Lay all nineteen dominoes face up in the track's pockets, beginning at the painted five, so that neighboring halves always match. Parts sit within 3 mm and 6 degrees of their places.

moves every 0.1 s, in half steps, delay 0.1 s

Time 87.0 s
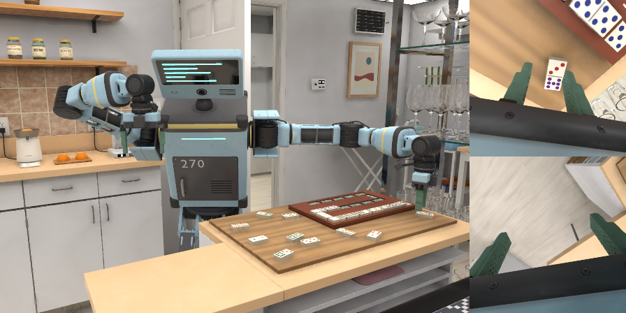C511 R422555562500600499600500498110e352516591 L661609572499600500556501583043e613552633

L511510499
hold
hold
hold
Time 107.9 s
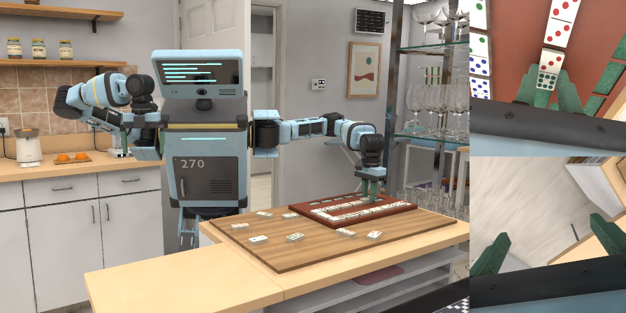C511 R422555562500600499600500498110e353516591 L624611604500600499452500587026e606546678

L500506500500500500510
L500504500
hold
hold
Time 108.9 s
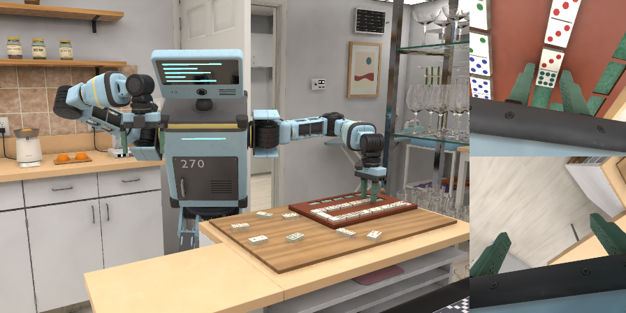C511 R422555562500600499600500498110e353516591 L624607603500600499454501589043e606545678

L453484453500548500500e515508466
L434490432500570500500e522512446
L423494422499582498500e525514431
L419498419500584500500
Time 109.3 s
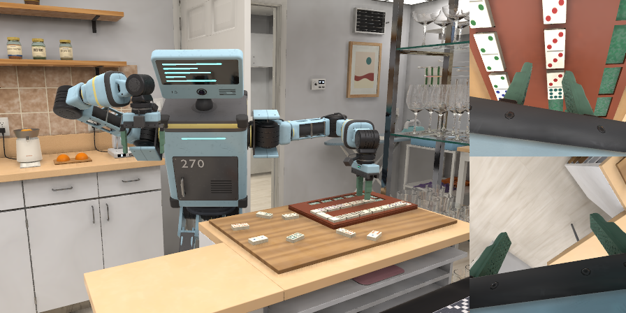C511 R422555562500600499600500498110e353516591 L613605592500600500492500600043e610547668

L418498418500584500500
L417500419500586500500
L418498420500584500500
L417500419500584500500
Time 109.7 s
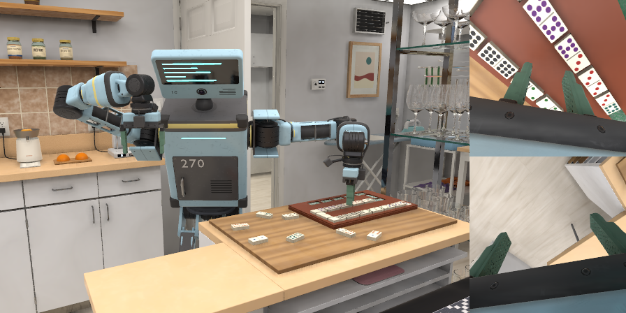C511 R422555562500600499600500498110e353515591 L595605574500600500554501584043e614549647

L419500419500584500500
L421500418498584501500
L419500419500584500500
L417500419500584500500e471510388
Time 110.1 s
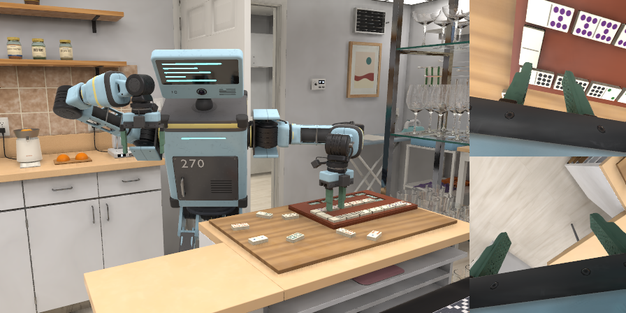C511 R422555562500600499600500498110e353515591 L577605557499600500593501536043e611553623

L417500419500586500500e462510393
L420500417497586499500e456508398
L419508419500584500500
L421512423500582500500
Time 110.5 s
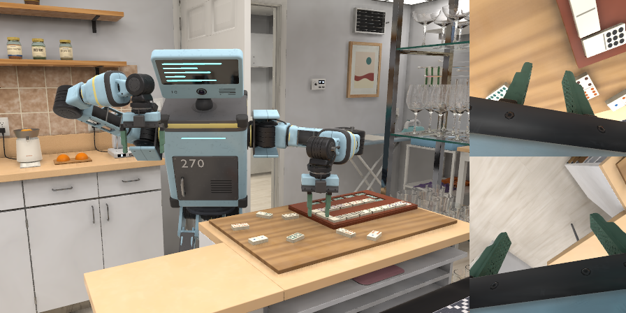C511 R422555562500600499600500498110e353516591 L559606539500600500596500472043e601555599

L431514431498570501500
L446524446499556498500
L467520466499536498500
L482514480498520501500
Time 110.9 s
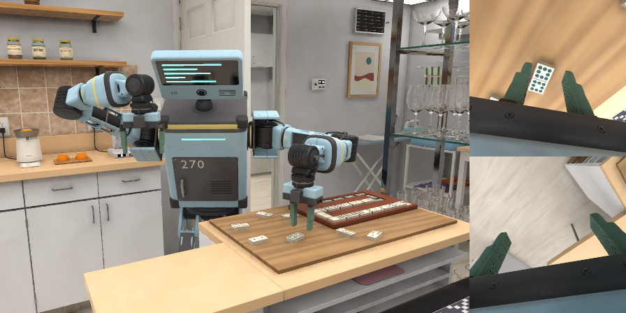C511 R422555562500600499600500498110e353516591 L545609525500600501572500430043e591557586

L493508492498508501500
L499506498
hold
hold
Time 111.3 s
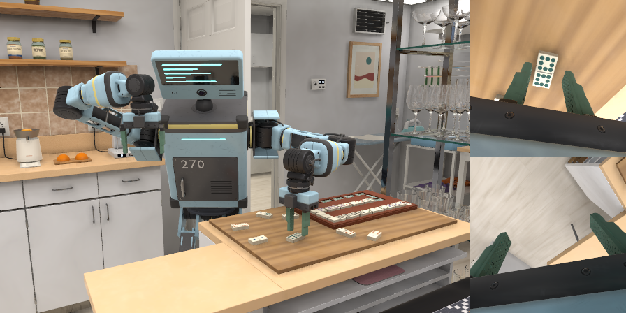C511 R422555562500600499600500498110e353516591 L544611524500600500568500426043e590558585

hold
L491510496
L483518494
L485520495
L495514499
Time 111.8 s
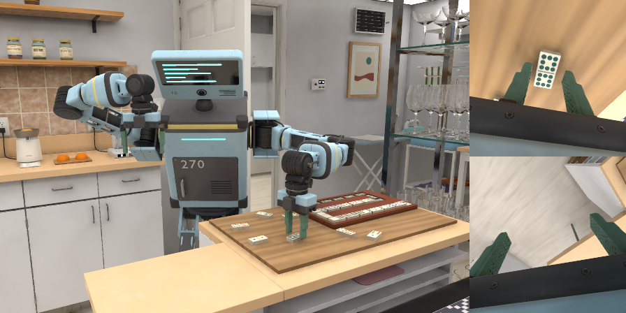C511 R422555562500600499600500498110e353516591 L541614523500600500568500426043e588559584

L500506500
hold
L500500500500500500472
hold
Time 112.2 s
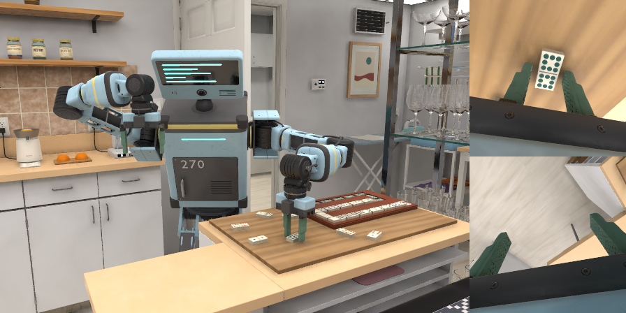C511 R422555562500600499600500498110e353516591 L541615523500600500568500426043e588560584

hold
hold
hold
hold
L500482500
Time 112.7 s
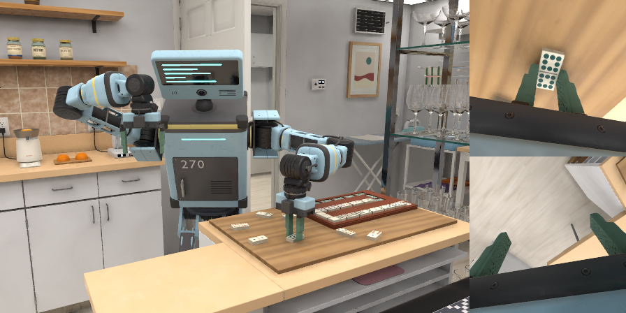C511 R422555562500600499600500498110e353516591 L541615523500600500568500426026e588560584

L503464501e504478502
L512458509
L526464525500502500500
L550474547500504500500
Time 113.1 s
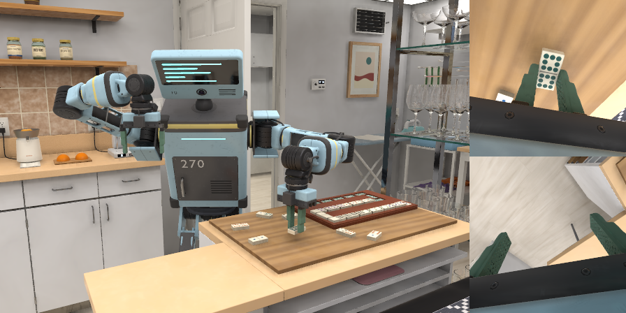C511 R422555562500600499600500498110e352516591 L544607525500600500567500426026e591556586

L573482567500506500500
L586492578500506500500
L588498581503506501500
L588498581503506501500
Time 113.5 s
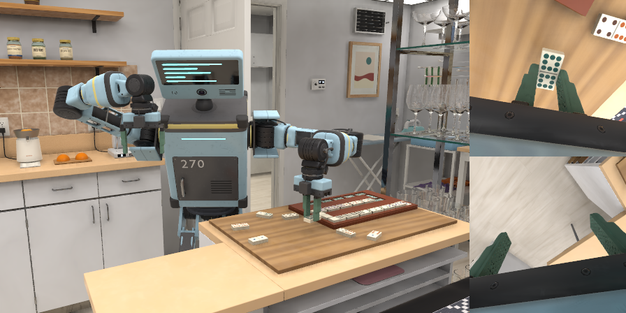C511 R422555562500600499600500498110e352516591 L564605543500600500564500423026e605555605

L585498580502506499500
L589500583502506499500
L588502581500506500500
L588500581500506500500
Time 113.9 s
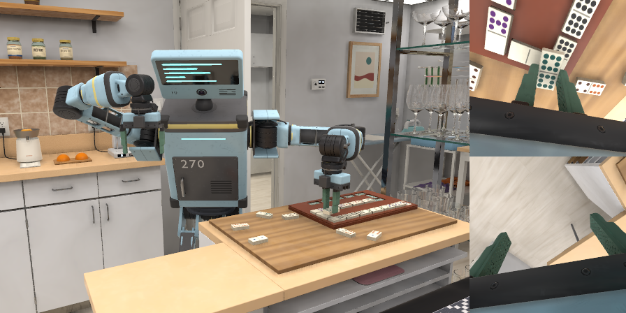C511 R422555562500600499600500498110e352516591 L580605559500600500560500420026e613552629

L588500581500506500500
L587500579500506500500
L587500579502506499500e496492601
L588500581502506499500
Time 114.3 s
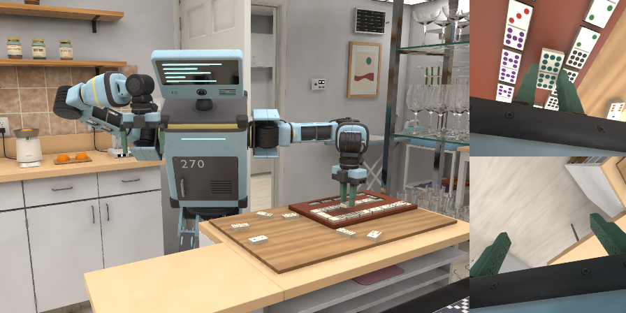C511 R422555562500600499600500498110e352516591 L602604578500600499556499417026e613549653

L588502581500506500500
L588502581500506500500
L587500579500506500500
L587502579502506499500e477494564
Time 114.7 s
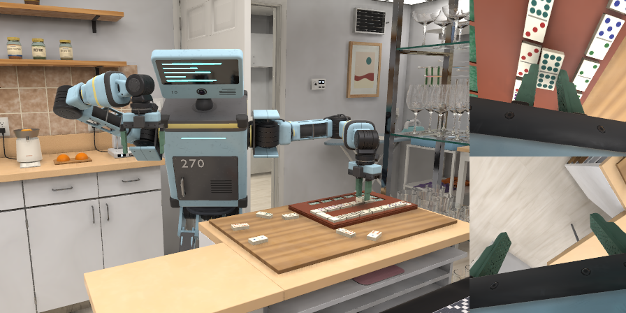C511 R422555562500600499600500498110e352515591 L619605594500600499553499415026e609546671

L585506576502506499500e478500554
L574510569500506500500e481500543
L558512554e486498531
L538510534499502498500e493502516
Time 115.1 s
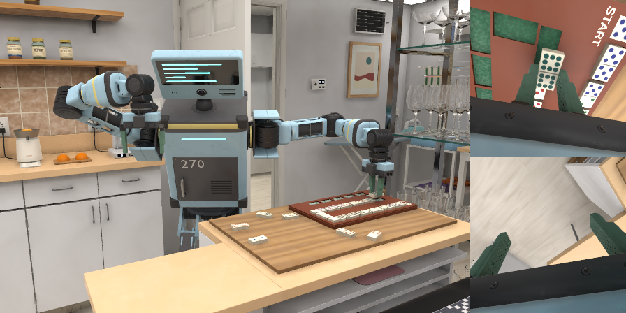C511 R422555562500600499600500498110e353516591 L635607609500600499549499413026e605546680

L522506518
L508504507
L501504502
L500502500
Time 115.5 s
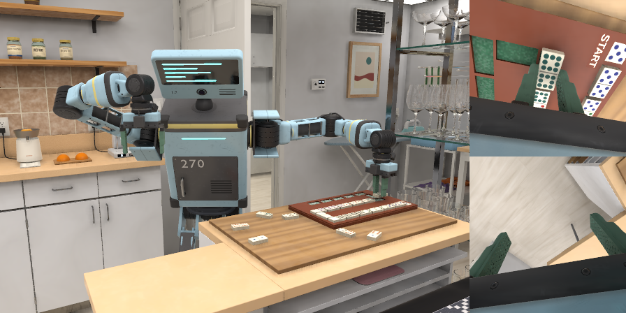C511 R422555562500600499600500498110e352516591 L638608611501600499549499413026e604546682

hold
hold
hold
L493502495
L486504492502500499500
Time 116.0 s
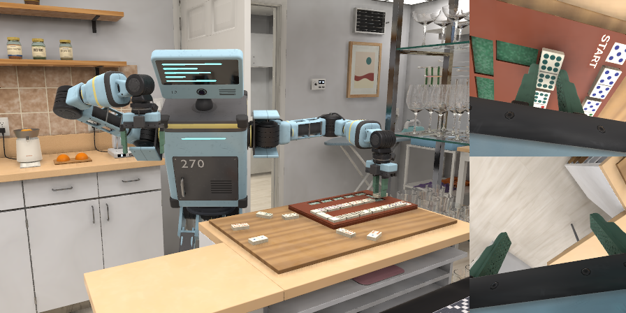C511 R422555562500600499600500498110e353516591 L637608611501600499549499413026e604546681

L490508494
L496512498
L498512501
L500510500
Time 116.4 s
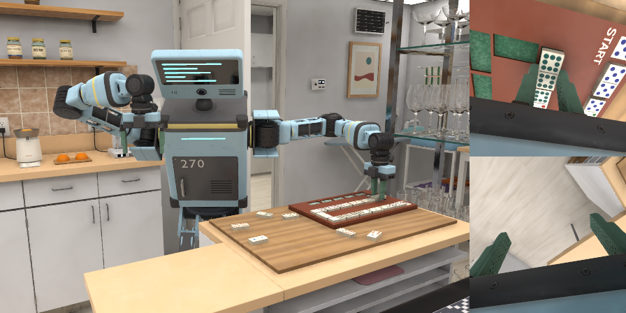C511 R422555562500600499600500498110e353516591 L636610610501600500549499413026e605546681

L500508500
L500506500500500500510
hold
hold
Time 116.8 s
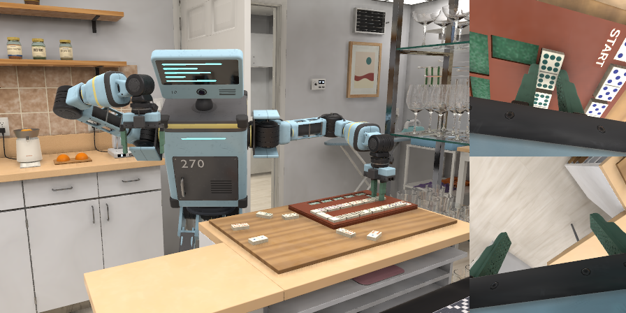C511 R422555562500600499600500498110e353516591 L636611610501600500549499413036e605546681

L500500500
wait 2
L500486500
L497474499500500500507
L484472496500492500500
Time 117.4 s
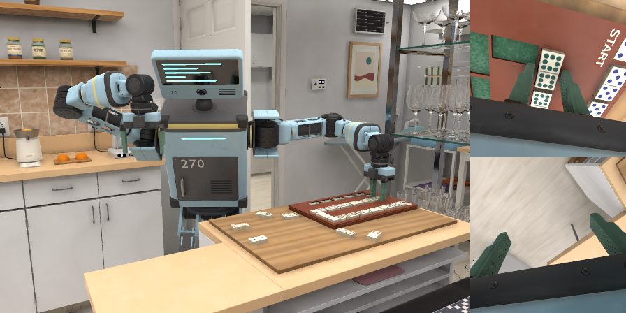C511 R422555562500600499600500498110e353516591 L636609610501600500549499413037e605546681

L466476489500482500500
L435484479500464500500e499504503
L407490470500450500500
L390494464500442500500
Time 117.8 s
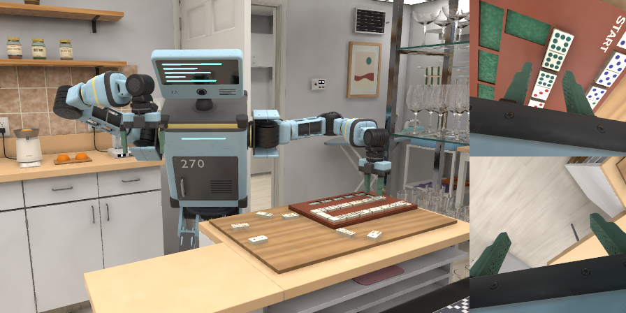C511 R422555562500600499600500498110e353515591 L625605607501600500565499424043e604546681

L384498462500438500500e511498475
L384500462498438501500e515504466
L386500461499438503500e521508456
L386498461499438503500e523506436
